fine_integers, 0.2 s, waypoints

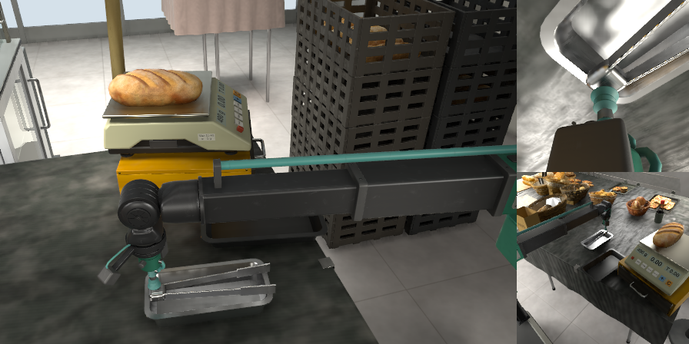R 68 960 79, 1 -1 -100, -46 -89 1, 0. Camera -577 870 745, 83 -14 -55, -16 -99 1
6763,96028,7857,30426,-7412,122,0

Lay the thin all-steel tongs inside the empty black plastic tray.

6732,95929,6985,30414,-7411,124,0
